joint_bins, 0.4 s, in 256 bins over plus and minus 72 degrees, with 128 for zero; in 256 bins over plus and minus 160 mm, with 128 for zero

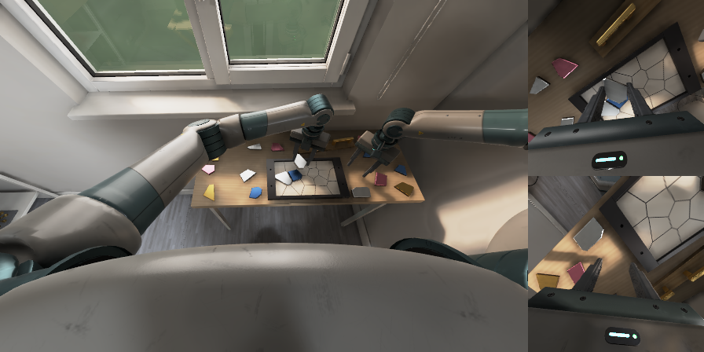R joints 88 65 -120 112 -104 61 -81, 489 -412 53, 0 0 -100, 74 67 0, 64. L joints 61 -7 -79 78 -121 97 54, 526 -173 73, -1 1 -100, -44 -90 0, 51. Torso joints 794. Base. Camera 120 -6 700, 47 -1 -88, -2 -100 0

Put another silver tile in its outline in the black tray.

128 140 131 107 141 126 156 128 126 126 127 124 126 125 132 81 127 128 128 128
